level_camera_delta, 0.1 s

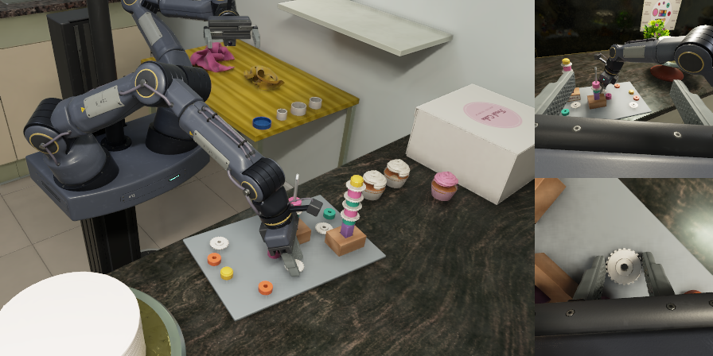R 107 763 779, 38 92 -7, -18 0 -98, 42. L -60 435 1219, 17 7 -98, -99 1 -17, 110. Camera 786, 3 57 82, 100 -6 0

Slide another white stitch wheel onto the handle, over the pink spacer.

R500499500500500500490 L500500500500500500500
